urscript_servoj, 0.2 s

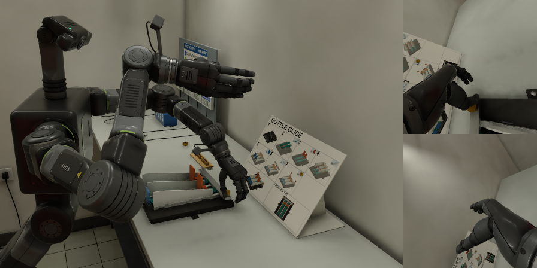R joints 97 58 -44 127 -134 91 -36, 470 -247 546, 83 54 -11, 54 -84 -8, 96, tips 15 -12 123, 21 106 124, 4 106 125, -13 107 122, -28 104 102. L joints 87 26 -100 85 77 -41 16, 542 8 60, 1 0 -100, -65 76 -1, 37, tips 21 -25 123, 24 -78 126, 7 -77 125, -10 -40 66, -22 -39 59. Torso joints 314. Base. Camera 276 -1138 721, 13 93 -35, 99 -13 2
servoj([1.6866, 1.0197, -0.7735, 2.2090, -2.3349, 1.5954, -0.6298]) # right
rq_move(0) # right
set_thumb([0.015, -0.012, 0.123]) # right
set_index([0.021, 0.106, 0.124]) # right
set_middle([0.004, 0.106, 0.125]) # right
set_ring([-0.013, 0.107, 0.122]) # right
set_little([-0.028, 0.104, 0.102]) # right
servoj([1.5261, 0.4464, -1.7455, 1.4895, 1.3500, -0.7242, 0.2762]) # left
rq_move(156) # left
set_thumb([0.021, -0.025, 0.123]) # left
set_index([0.024, -0.078, 0.126]) # left
set_middle([0.007, -0.077, 0.125]) # left
set_ring([-0.010, -0.040, 0.066]) # left
set_little([-0.022, -0.039, 0.059]) # left
set_torso([0.314])
set_base([0.000, 0.000, 0.0000])

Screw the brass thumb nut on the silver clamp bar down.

servoj([1.6867, 1.0172, -0.7753, 2.2062, -2.3369, 1.5949, -0.6304]) # right
servoj([1.5286, 0.4761, -1.7528, 1.5277, 1.2988, -0.7302, 0.3534]) # left
rq_move(126) # left
set_thumb([0.021, -0.013, 0.124]) # left
set_middle([0.007, -0.078, 0.125]) # left
set_little([-0.021, -0.039, 0.059]) # left
set_base([0.000, 0.000, 0.0002])
